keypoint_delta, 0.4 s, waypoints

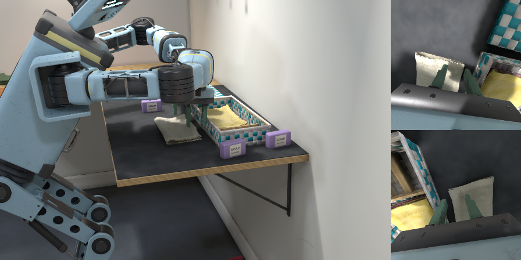R -20 531 1573, -7 100 -2, -96 -7 -25, 42. L -77 549 1779, -8 100 -2, 97 8 25, 40. Base. Camera 590, -1 33 94, 100 4 0

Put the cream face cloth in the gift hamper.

R505533499492501499493497499 L506523501492502498492498498
